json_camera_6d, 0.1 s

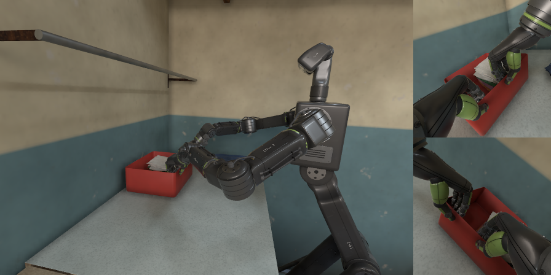R -116 144 1077, -13 98 11, -99 -12 -10, 0, tips 16 39 124, 21 54 125, 4 50 124, -12 49 121, -28 51 110. L -134 165 991, -1 81 58, 77 38 -51, 0, tips 15 -38 124, 19 -55 126, 4 -50 123, -13 -48 122, -27 -50 109. Base. Camera 487, 4 -98 -21
{"right": {"position": [-0.116, 0.144, 1.077], "rotation": [0.084, 0.125, -0.989, -0.987, -0.124, -0.099], "gripper": 0.000, "thumb": [0.016, 0.039, 0.124], "index": [0.021, 0.054, 0.125], "middle": [0.004, 0.050, 0.124], "ring": [-0.012, 0.049, 0.121], "little": [-0.028, 0.051, 0.110]}, "left": {"position": [-0.134, 0.165, 0.991], "rotation": [0.642, -0.440, 0.628, 0.766, 0.384, -0.515], "gripper": 0.000, "thumb": [0.015, -0.038, 0.124], "index": [0.019, -0.055, 0.126], "middle": [0.004, -0.050, 0.123], "ring": [-0.013, -0.048, 0.122], "little": [-0.027, -0.050, 0.109]}, "base": [0.000, 0.000, 0.000]}

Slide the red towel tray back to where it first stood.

{"right": {"position": [-0.117, 0.140, 1.096], "rotation": [0.084, 0.125, -0.989, -0.987, -0.123, -0.099], "gripper": 0.000, "thumb": [0.017, 0.056, 0.117], "index": [0.020, 0.044, 0.121], "middle": [0.004, 0.046, 0.121], "ring": [-0.012, 0.049, 0.121], "little": [-0.028, 0.051, 0.110]}, "left": {"position": [-0.134, 0.162, 1.010], "rotation": [0.644, -0.439, 0.627, 0.765, 0.385, -0.516], "gripper": 0.000, "thumb": [0.014, -0.053, 0.118], "index": [0.020, -0.038, 0.119], "middle": [0.004, -0.051, 0.123], "ring": [-0.013, -0.047, 0.122], "little": [-0.027, -0.050, 0.109]}, "base": [0.000, 0.000, 0.000]}
